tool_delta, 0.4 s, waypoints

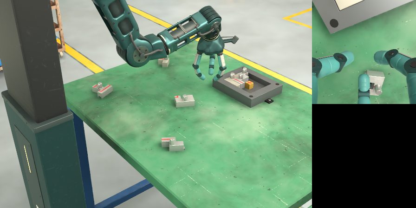R 176 720 1350, 2 100 -3, -25 -2 -97, 35, tips 0 -26 153, 22 13 153, -23 13 153. Base. Camera 806, -1 53 85, 100 2 0

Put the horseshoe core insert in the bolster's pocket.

R425586512504498443501i500500500m500500500 B500500500
